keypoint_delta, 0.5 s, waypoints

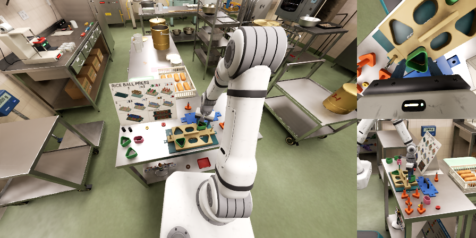R 160 656 481, 0 100 1, -95 0 32, 57. Camera 735, 0 78 62, 100 0 0

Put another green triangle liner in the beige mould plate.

R500527501496500500504500498
